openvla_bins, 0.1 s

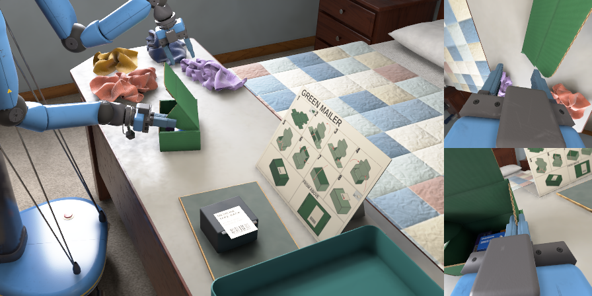R -161 -85 1732, 98 13 14, 3 60 -80, 6. L -136 -310 1813, 33 76 56, -94 33 11, 62. Base. Camera 1022, 1 -82 -57

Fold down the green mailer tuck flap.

128 128 128 128 128 128 1 130 135 118 128 128 128 168 128 128 128
